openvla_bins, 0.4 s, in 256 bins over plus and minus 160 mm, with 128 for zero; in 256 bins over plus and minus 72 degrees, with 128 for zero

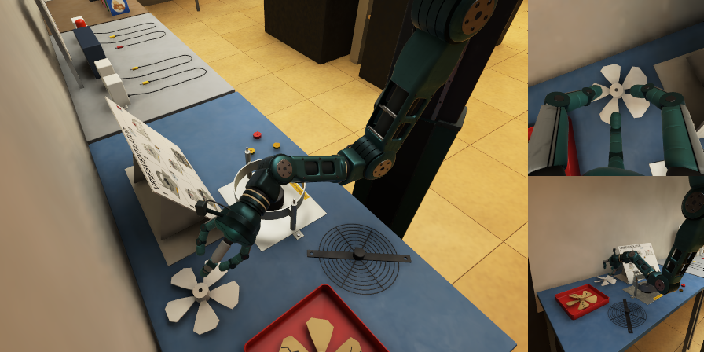R -115 185 667, -56 77 32, 16 -28 95, 49, tips 0 -33 153, 29 17 153, -28 16 152. Base. Camera 717, -4 -69 -72

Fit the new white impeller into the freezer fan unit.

122 139 132 138 140 115 85 128 128 128 128 128 128 128 128 128 128 128 128
